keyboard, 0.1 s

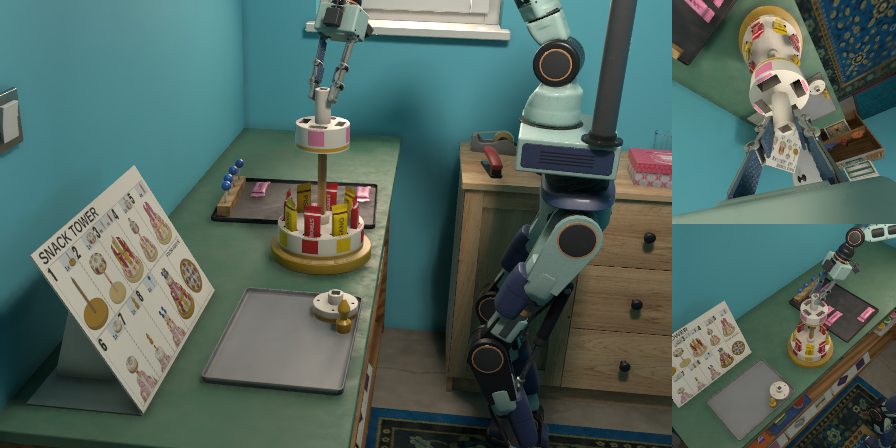R -16 383 1638, -22 88 -42, 88 -1 -47, 33. Base. Camera 1518, 1 39 92, 100 -2 0

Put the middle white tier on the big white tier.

> f18 x10
